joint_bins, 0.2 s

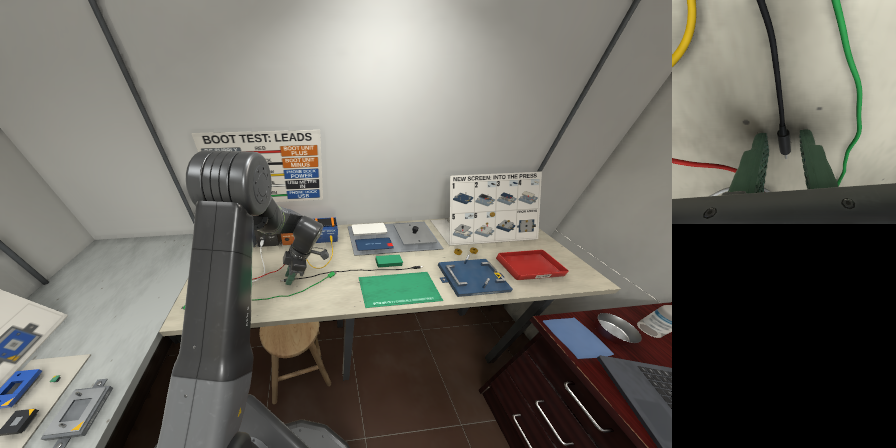R joints 64 50 77 26 63 -122, 312 -446 16, 29 28 -91, -70 72 0, 28. Torso joints 460. Base. Camera -123 -77 666, 43 -68 -60, -85 -53 0

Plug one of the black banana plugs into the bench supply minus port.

128 128 128 128 128 128 0 128 128 128 128
